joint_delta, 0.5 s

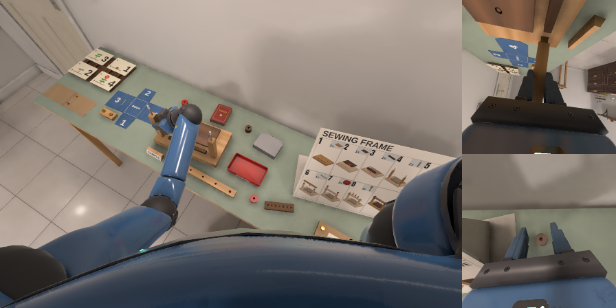R joints 93 21 68 44 -74 105, 202 -763 66, 65 -30 -70, -42 -91 0, 46. L joints -18 20 78 -49 -85 75, 623 220 124, 39 67 -64, -86 51 1, 23. Torso joints 722. Base. Camera 93 -7 828, 46 -5 -89, -12 -99 0

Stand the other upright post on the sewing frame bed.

R500500501500500500500 L504498479502519519490 B500500500
